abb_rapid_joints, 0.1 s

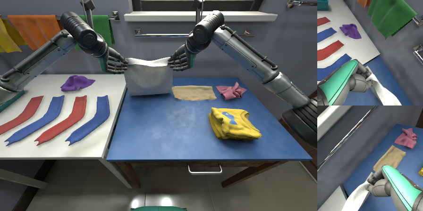R joints 85 31 -56 90 51 -79 131, 683 -58 998, 41 73 -54, 51 -68 -53, 0, tips 16 44 124, 21 53 127, 6 49 126, -12 47 122, -28 49 110. L joints 83 44 -54 101 51 -82 138, 664 147 997, 53 -65 -55, -39 -76 52, 0, tips 14 -43 124, 22 -53 126, 3 -47 124, -12 -47 122, -28 -49 109. Torso joints 174. Base. Head 0 33. Camera 182 0 1218, 70 0 -71, 0 -100 0
T_ROB_R: MoveAbsJ [85.2,31.0,-56.1,90.4,50.9,-79.5,131.4], vmax, fine, tool0;
T_ROB_R: g_MoveTo 0.0;
T_ROB_R: Set_thumb [16.3,43.8,124.4];
T_ROB_R: Set_index [21.4,53.4,126.6];
T_ROB_R: Set_middle [5.8,48.7,126.0];
T_ROB_R: Set_ring [-12.0,47.1,122.0];
T_ROB_R: Set_little [-27.9,49.3,109.7];
T_ROB_L: MoveAbsJ [82.6,43.9,-54.4,100.5,51.0,-82.3,138.2], vmax, fine, tool0;
T_ROB_L: g_MoveTo 0.0;
T_ROB_L: Set_thumb [14.2,-42.5,124.2];
T_ROB_L: Set_index [21.9,-52.6,126.4];
T_ROB_L: Set_middle [3.0,-46.5,123.7];
T_ROB_L: Set_ring [-12.3,-46.9,121.8];
T_ROB_L: Set_little [-27.8,-48.5,109.5];
Set_torso [173.9];
Set_base [0.0,0.0,0.0];
Set_head [-0.1,33.1];

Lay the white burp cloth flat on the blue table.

T_ROB_R: MoveAbsJ [82.3,34.0,-56.4,96.5,51.6,-81.5,134.2], vmax, fine, tool0;
T_ROB_R: g_MoveTo 0.2;
T_ROB_R: Set_thumb [20.2,81.1,102.7];
T_ROB_R: Set_index [18.6,28.7,114.6];
T_ROB_R: Set_middle [4.8,35.8,118.5];
T_ROB_R: Set_ring [-12.5,47.6,122.0];
T_ROB_L: MoveAbsJ [79.8,46.6,-54.5,106.0,52.3,-83.9,141.0], vmax, fine, tool0;
T_ROB_L: Set_thumb [20.2,-78.6,103.6];
T_ROB_L: Set_index [18.5,-27.3,114.3];
T_ROB_L: Set_middle [5.2,-39.5,119.5];
T_ROB_L: Set_ring [-12.3,-47.6,121.7];
T_ROB_L: Set_little [-27.8,-49.0,109.1];
